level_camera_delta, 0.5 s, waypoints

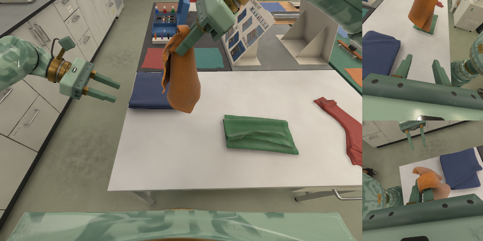R 1 185 341, -64 76 0, 0 0 100, 5. L -210 322 336, 82 58 3, 4 0 -100, 49. Base. Head 0 55. Camera 1414, 0 82 57, 100 0 0

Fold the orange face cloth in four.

R500500500500500500495 L525501484513470495494 B500500500 E500499
